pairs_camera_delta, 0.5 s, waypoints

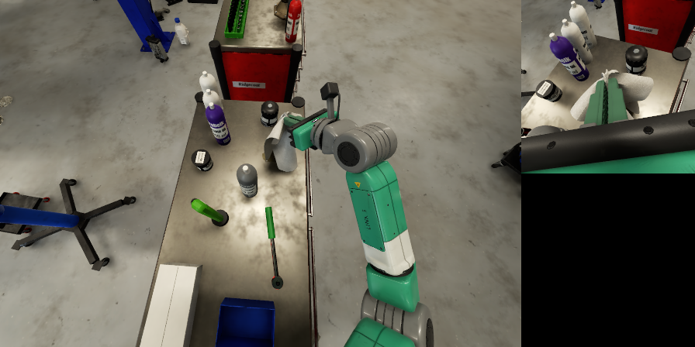R 80 -146 476, -44 -45 78, 85 -49 20, 3. Base. Camera 1651, 0 -36 -93

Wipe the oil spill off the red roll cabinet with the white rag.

position x=-10 y=-1 z=+108 rotation rx=+0.2 ry=+0.3 rz=+0.1 grip=-3 | base forward=+0 left=+0 turn_left=+0.0
